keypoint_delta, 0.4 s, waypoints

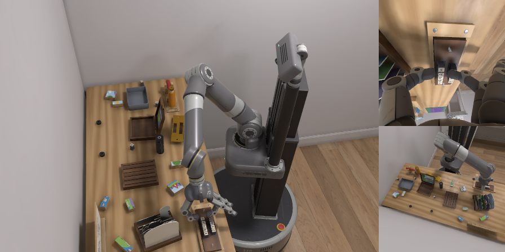R 66 1380 862, 15 93 -33, 98 -9 20, 28, tips 0 -27 158, 30 123 159, 0 24 160, -30 124 157. Base. Camera 1433, 1 71 71, 100 -1 0

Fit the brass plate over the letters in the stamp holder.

R518399460460511577470520577t500500500i500503497m500500500r500500500 B500500500
